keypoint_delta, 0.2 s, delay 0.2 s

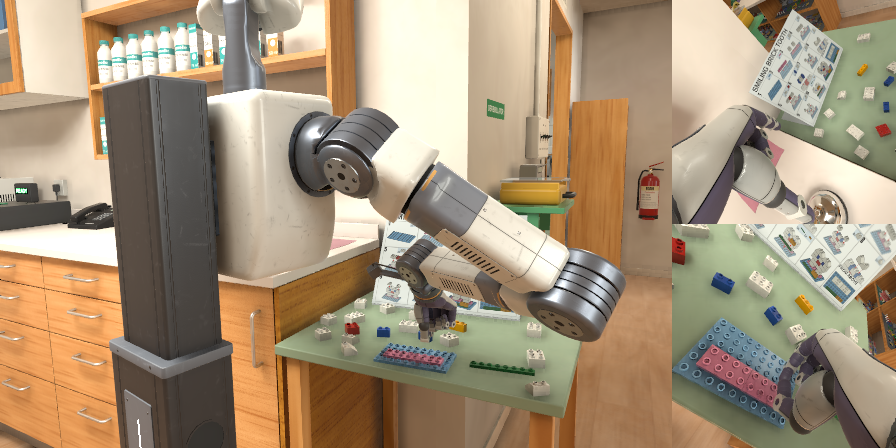R 187 399 1014, 0 100 0, 45 0 89, 0, tips 17 41 106, 19 50 107, 7 44 71, -10 40 63, -21 39 56. L -123 65 1336, 0 100 0, -92 0 -39, 72, tips 15 12 123, 15 -105 124, 7 -44 74, -10 -40 66, -21 -39 60. Base. Camera 447, 0 14 99, 100 3 0

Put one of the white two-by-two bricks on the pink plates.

R500500500471501442529501558t495450518i496554517m499500502r500500502l500500501 L500500500504501502496501499t500500500i500500500m500500500r500500500l500500500 B500500500
